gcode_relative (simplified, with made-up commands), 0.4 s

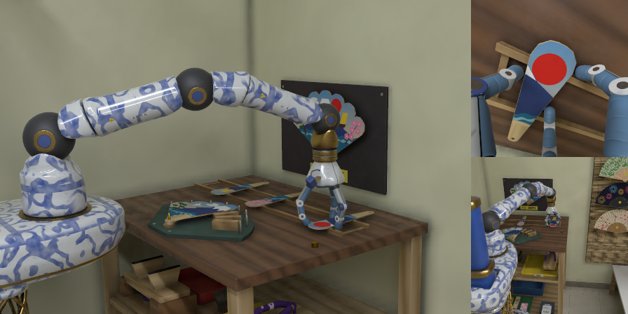R 641 -265 20, 0 -1 -100, 8 100 -1, 76, tips 0 -46 146, 40 23 146, -40 23 146. Base. Camera -391 -1358 473, 56 80 -19, 82 -58 -3

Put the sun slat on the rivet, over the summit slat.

G91 G1 X-0.4 Y-0.4 Z-0.1 A0.0 B0.0 C0.0 S73.3
M100 (thumb) 0.0 5.5 0.0
